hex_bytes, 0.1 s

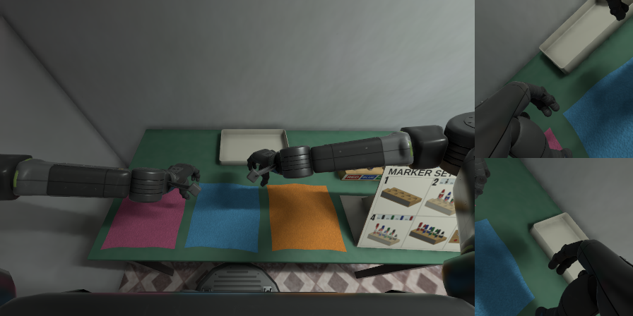R 70 534 343, -5 100 -1, -42 -2 91, 56, tips 15 11 125, 24 82 125, 6 82 125, -10 40 66, -22 39 59. L -157 556 307, 5 100 0, -20 1 -98, 55, tips 15 -12 125, 24 -82 125, 7 -82 126, -10 -40 66, -21 -39 59. Base. Head 0 52. Camera 678, 0 79 62, 100 0 0

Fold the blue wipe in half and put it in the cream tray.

82678985080B80F8AD6A080080080080080080080080080080080080080080080081D83C8488147FE7CF6B3800800800800800800800800800800800800800800800800800800800800
